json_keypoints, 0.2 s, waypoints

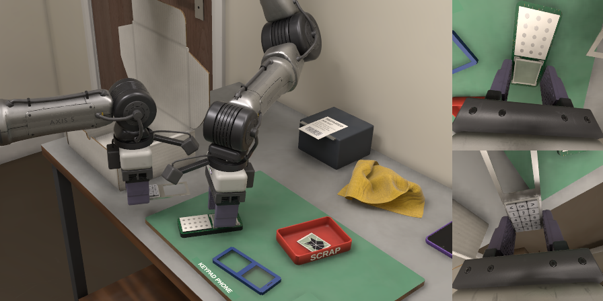R 201 -105 60, 0 -2 -100, 90 -43 0, 43. L 328 -5 39, -4 -8 -100, -90 44 0, 45. Base. Camera 1031 -547 680, -68 53 -50, 62 79 0
{"right": {"points": [201.5, -102.3, 180.4, 172.5, -91.0, 60.3, 229.5, -118.4, 60.5]}, "left": {"points": [332.4, 4.3, 159.0, 298.3, 9.0, 39.5, 356.9, -19.5, 39.4]}, "base": [0.0, 0.0, 0.000]}

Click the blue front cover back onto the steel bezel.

{"right": {"points": [227.4, -97.0, 179.9, 202.8, -87.8, 59.8, 250.9, -110.8, 60.0]}, "left": {"points": [349.6, -1.6, 173.3, 311.2, 11.0, 53.4, 378.4, -32.6, 54.1]}}
